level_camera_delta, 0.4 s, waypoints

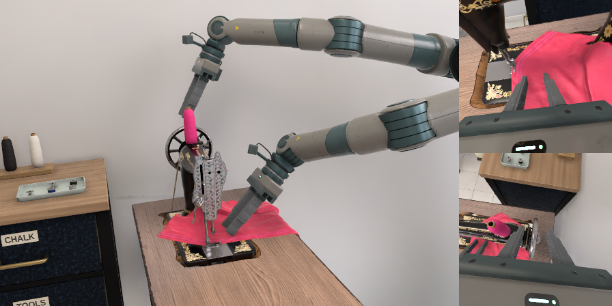R -151 291 1686, -49 87 -11, -22 0 97, 54. L -43 556 1447, -69 71 -15, -22 0 98, 38. Camera 1334, -2 24 97, 100 8 0

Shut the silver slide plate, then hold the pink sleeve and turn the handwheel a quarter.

R493515497500500500497 L501505499501500499500
